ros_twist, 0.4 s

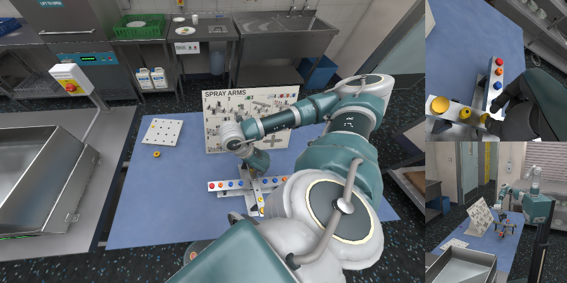R 220 -322 129, -2 -2 -100, -70 -71 2, 0, tips 15 36 124, 16 58 125, 7 44 75, -9 41 66, -22 39 60. Base. Head -35 54. Camera 111 -47 650, 48 -33 -81, -57 -82 0

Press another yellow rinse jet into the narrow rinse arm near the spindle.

twist: {linear: {x: 0.002, y: -0.003, z: -0.036}, angular: {x: 0.00, y: 0.00, z: 0.00}}
gripper: {position: 0.000}
thumb: {thumb_x: 0.000, thumb_y: 0.010, thumb_z: 0.000}
index: {index_x: 0.001, index_y: -0.011, index_z: 0.000}
middle: {middle_x: 0.000, middle_y: 0.000, middle_z: 0.000}
ring: {ring_x: 0.000, ring_y: 0.000, ring_z: 0.000}
little: {little_x: 0.000, little_y: 0.000, little_z: 0.000}
cmd_vel: {linear: {x: 0.000, y: 0.000}, angular: {z: 0.000}}
head: {pan: 0.00, tilt: 0.00}
